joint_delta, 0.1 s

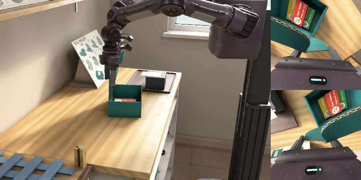R joints 108 14 -125 68 -68 26 -14, 605 -129 1053, 3 -2 -100, 38 93 -1, 85. L joints 109 14 -126 68 -67 26 -15, 608 136 1053, 3 1 -100, -36 93 0, 85. Torso joints 833. Base. Camera 483 1500 1534, 1 -93 -36, -100 -1 2

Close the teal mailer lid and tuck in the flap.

R494520532530492472592493 L494515530524487476589494 B500500500
